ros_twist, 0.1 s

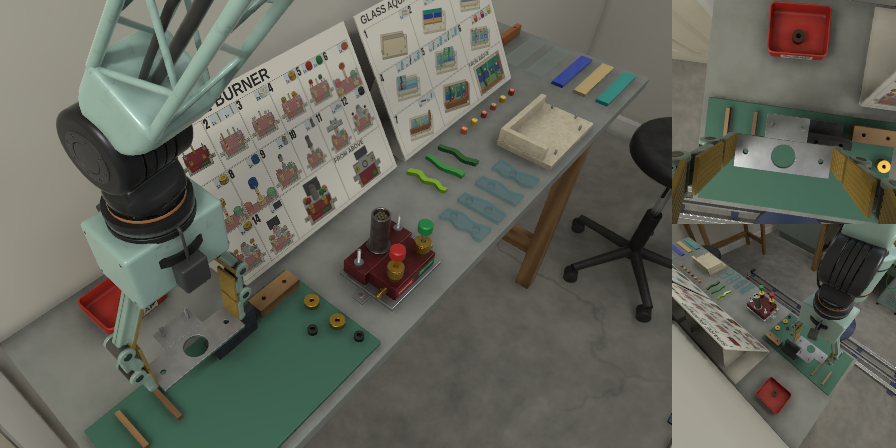R 815 126 110, 1 1 -100, 0 -100 -1, 131. Camera 408 293 753, 46 -51 -73, -74 -67 0

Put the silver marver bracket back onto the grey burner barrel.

twist: {linear: {x: -0.023, y: -0.218, z: 0.041}, angular: {x: 0.00, y: 0.00, z: 0.00}}
gripper: {position: 0.122}
